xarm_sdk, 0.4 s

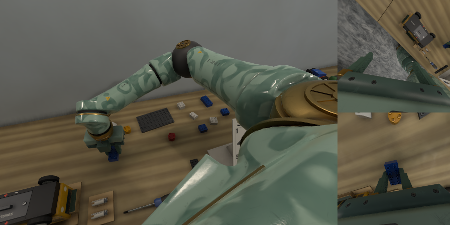R 436 -96 71, -1 1 -100, -61 -79 -1, 31. L 371 375 427, 0 0 -100, 0 -100 0, 110. Base. Head -45 50. Camera 110 -54 600, 45 -45 -77, -71 -71 0
right.set_servo_cartesian([436.2, -96.4, 71.2, -179.7, 0.8, -37.9])
right.set_gripper_position(236)
left.set_servo_cartesian([371.4, 374.7, 427.1, 179.8, -0.1, 0.0])
left.set_gripper_position(850)
base.move(0.0, 0.0, 0.0)
head.move(-45.0, 50.0)

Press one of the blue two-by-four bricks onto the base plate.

right.set_servo_cartesian([454.4, -147.0, 103.0, -179.7, 0.8, -33.0])
right.set_gripper_position(1)
left.set_servo_cartesian([371.4, 374.3, 427.2, 179.9, -0.1, 0.0])
base.move(0.1, 0.1, 0.0)
